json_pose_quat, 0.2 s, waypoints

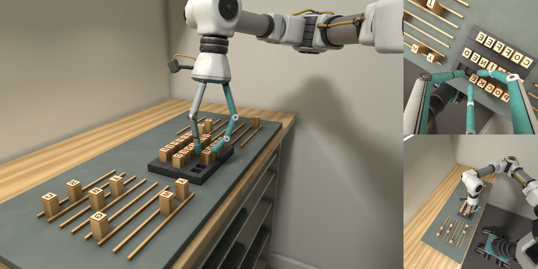R 432 -130 81, 2 18 -98, -2 -98 -18, 33, tips 0 -22 199, 20 12 200, -20 11 200. Base. Camera 154 386 339, 45 -82 -36, -88 -48 -1
{"arm": {"position": [0.432, -0.130, 0.081], "rotation": [0.091, -0.996, 0.009, -0.009], "gripper": 0.033, "thumb": [0.000, -0.022, 0.199], "index": [0.020, 0.012, 0.200], "middle": [-0.020, 0.011, 0.200]}, "base": [0.000, 0.000, 0.000]}

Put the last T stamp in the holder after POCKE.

{"arm": {"position": [0.444, -0.109, 0.095], "rotation": [0.089, -0.987, 0.129, -0.017], "index": [0.020, 0.011, 0.200], "middle": [-0.020, 0.012, 0.199]}}
